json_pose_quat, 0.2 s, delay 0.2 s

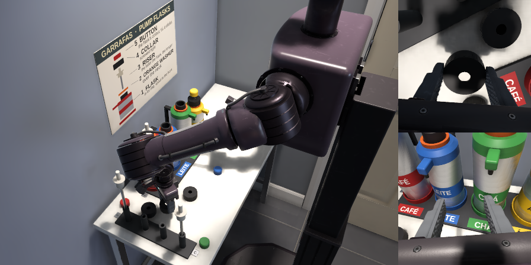R 411 -155 185, 83 27 -49, 30 -95 0, 50. L 410 153 68, 0 0 -100, 86 -51 0, 54. Base. Camera -57 784 1111, 35 -66 -67, -88 -47 0
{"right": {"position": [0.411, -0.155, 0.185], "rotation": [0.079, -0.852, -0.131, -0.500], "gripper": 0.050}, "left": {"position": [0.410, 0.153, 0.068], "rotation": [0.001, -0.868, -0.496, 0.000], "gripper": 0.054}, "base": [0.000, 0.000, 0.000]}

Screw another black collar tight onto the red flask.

{"right": {"position": [0.411, -0.154, 0.186]}, "left": {"position": [0.419, 0.145, 0.147], "rotation": [0.000, -0.796, -0.605, 0.000], "gripper": 0.044}}
